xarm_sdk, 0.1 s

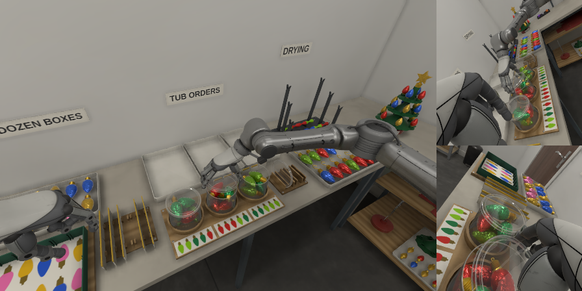R 672 84 116, -2 2 -100, 31 95 1, 104, tips 8 -14 131, 25 122 130, 7 117 133, -11 115 131. L 521 480 314, 6 -16 -99, -36 92 -17, 28, tips 14 -21 134, 17 -81 136, 7 -47 80, -11 -44 71. Base. Camera 240 332 685, 70 -36 -62, -45 -89 2
right.set_servo_cartesian([672.3, 83.8, 116.5, 179.3, -1.6, 161.9])
right.set_gripper_position(850)
right.move_thumb(8.4, -13.5, 130.7)
right.move_index(25.4, 122.2, 130.1)
right.move_middle(6.9, 117.4, 132.8)
right.move_ring(-11.1, 114.7, 131.2)
left.set_servo_cartesian([521.3, 480.2, 313.5, -170.1, 0.0, -158.4])
left.set_gripper_position(226)
left.move_thumb(13.6, -20.6, 134.2)
left.move_index(16.6, -81.4, 135.7)
left.move_middle(6.9, -47.3, 79.8)
left.move_ring(-10.7, -43.7, 70.9)
base.move(0.0, 0.0, 0.0)

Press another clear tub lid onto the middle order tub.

right.set_servo_cartesian([671.1, 84.3, 110.8, 179.5, -1.1, 162.0])
right.set_gripper_position(834)
right.move_thumb(4.9, 7.6, 132.7)
right.move_index(21.6, 98.4, 137.1)
right.move_middle(7.5, 107.4, 133.8)
right.move_ring(-9.1, 105.9, 133.2)
left.set_servo_cartesian([521.5, 480.3, 313.4, -170.1, 0.0, -158.4])
left.move_thumb(13.1, -21.1, 134.2)
left.move_middle(6.9, -47.3, 79.2)
left.move_ring(-10.6, -43.7, 70.8)
base.move(-0.1, 0.0, 0.0)
